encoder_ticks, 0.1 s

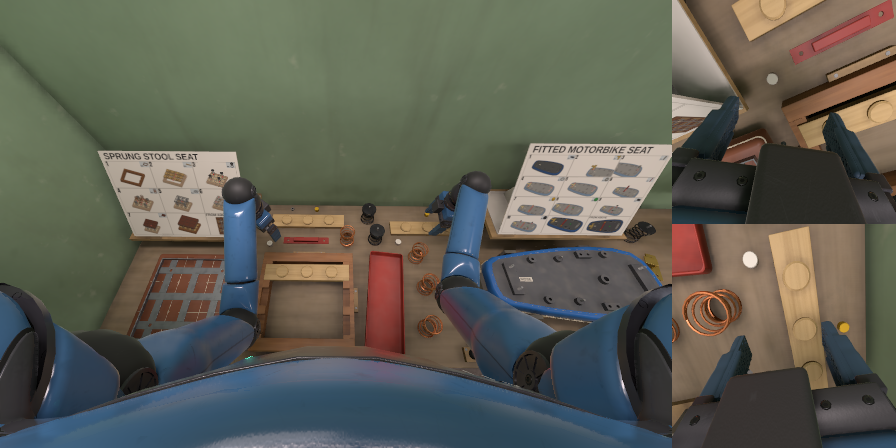R joints 19 25 79 13 -103 -106, 572 -339 119, 9 20 -98, 100 -3 8, 78. L joints 3 12 107 2 -111 -39, 517 234 162, 14 -2 -99, -59 -80 -7, 94. Torso joints 727. Base. Head 0 58. Camera 99 0 859, 53 0 -85, 0 -100 0
2270,2328,2950,2192,880,847,78,2084,2184,3262,2066,786,1602,94,727,0,0,2048,2049,2708

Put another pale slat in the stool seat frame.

2296,2377,2815,2200,974,806,78,2040,2217,3215,2062,799,1546,94,727,0,0,2048,2049,2708
